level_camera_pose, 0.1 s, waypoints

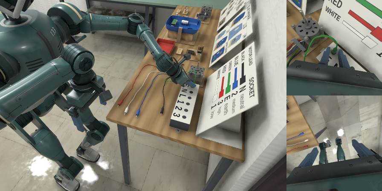R -155 487 405, 0 100 0, -43 0 -90, 110. L 251 649 743, 72 67 16, 22 -1 -98, 27. Base. Camera 730, 1 71 71, 100 -1 0
R461622351500600500457500410110 L563662436572567516522499402027 B500500500

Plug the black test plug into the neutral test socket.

L562662435572567516522500403029 B501500500
